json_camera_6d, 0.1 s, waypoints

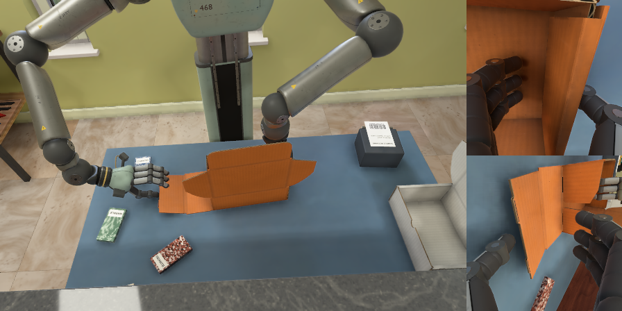R -232 97 986, 87 22 44, 47 -61 -64, 70, tips 0 -44 145, 23 43 147, 0 43 147, -23 43 147. L 147 65 1021, 15 62 77, 98 -19 -4, 51, tips 0 35 145, 23 -33 147, 0 -34 147, -23 -33 147. Base. Camera 858, -6 -64 -77
{"right": {"position": [-0.232, 0.097, 0.986], "rotation": [-0.127, -0.761, 0.636, 0.473, -0.610, -0.635], "gripper": 0.070, "thumb": [0.000, -0.044, 0.145], "index": [0.023, 0.043, 0.147], "middle": [0.000, 0.043, 0.147], "ring": [-0.023, 0.043, 0.147]}, "left": {"position": [0.147, 0.065, 1.021], "rotation": [-0.122, -0.759, 0.639, 0.981, -0.190, -0.038], "gripper": 0.051, "thumb": [0.000, 0.035, 0.145], "index": [0.023, -0.033, 0.147], "middle": [0.000, -0.034, 0.147], "ring": [-0.023, -0.033, 0.147]}, "base": [0.000, 0.000, 0.000]}

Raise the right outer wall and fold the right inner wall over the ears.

{"right": {"position": [-0.190, 0.090, 0.985], "rotation": [-0.127, -0.765, 0.632, 0.475, -0.606, -0.638], "gripper": 0.069, "thumb": [0.000, -0.044, 0.146], "index": [0.023, 0.042, 0.147], "middle": [0.000, 0.042, 0.147], "ring": [-0.023, 0.042, 0.147]}, "left": {"position": [0.149, 0.074, 1.032], "rotation": [-0.133, -0.765, 0.630, 0.978, -0.206, -0.044], "gripper": 0.059, "thumb": [0.000, 0.034, 0.145], "index": [0.023, -0.044, 0.148], "middle": [0.000, -0.042, 0.148], "ring": [-0.023, -0.037, 0.148]}, "base": [0.000, 0.000, 0.001]}
